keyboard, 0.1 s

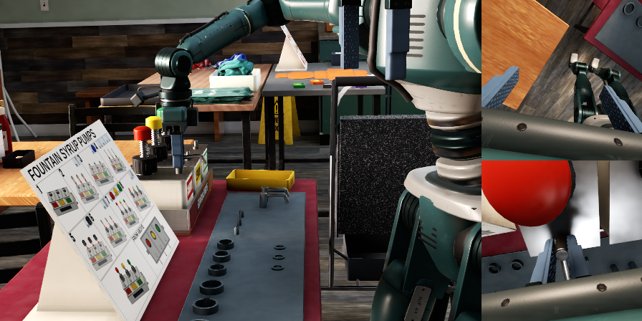R -144 359 1544, 0 100 0, 5 0 100, 16. L 145 89 842, 0 100 0, -26 0 96, 110. Base. Camera 499, -1 23 97, 100 3 0

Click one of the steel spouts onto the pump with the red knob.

R> r4 x16
